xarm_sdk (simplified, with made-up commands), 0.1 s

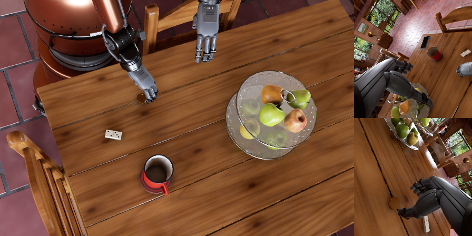R 427 192 867, 0 0 -100, 76 65 0, 54, tips 12 6 105, 18 72 106, 3 73 105, -11 73 102. L 432 304 1142, 0 0 -100, -100 0 0, 81, tips 13 10 103, 18 -89 104, 3 -89 105, -11 -90 102. Camera 958 55 1976, -35 19 -92, 12 98 16
right.set_servo_cartesian([426.8, 192.0, 867.4, 179.9, -0.1, 130.3])
right.set_gripper_position(569)
right.move_thumb(12.4, 6.0, 104.7)
right.move_index(17.8, 72.4, 105.6)
right.move_middle(3.2, 72.8, 105.4)
right.move_ring(-10.7, 72.6, 102.2)
left.set_servo_cartesian([431.9, 304.0, 1142.1, 180.0, 0.0, -90.0])
left.set_gripper_position(850)
left.move_thumb(12.6, 10.3, 103.3)
left.move_index(17.8, -89.0, 104.3)
left.move_middle(3.4, -89.5, 105.3)
left.move_ring(-10.6, -90.1, 102.1)

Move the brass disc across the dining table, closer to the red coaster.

right.set_servo_cartesian([426.0, 191.9, 901.0, 180.0, -0.1, 130.3])
right.set_gripper_position(575)
right.move_thumb(12.5, 6.1, 104.7)
right.move_index(17.8, 72.6, 105.5)
right.move_middle(3.1, 73.5, 105.4)
right.move_ring(-10.7, 72.8, 102.3)
left.set_servo_cartesian([432.0, 303.9, 1142.1, 180.0, 0.0, -90.0])
